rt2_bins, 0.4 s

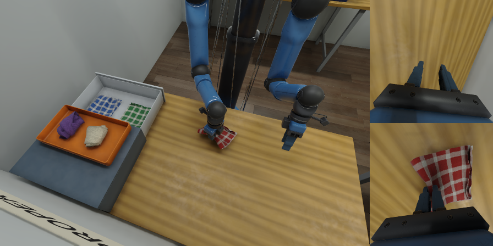R 456 4 60, -1 0 -100, -93 37 1, 11. L 455 313 181, 39 4 -92, 92 -5 39, 40. Base. Camera 909 60 885, -49 -22 -84, -35 94 -4

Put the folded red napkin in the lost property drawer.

0 128 128 156 128 128 128 234 128 128 156 128 128 128 146 128 128 128
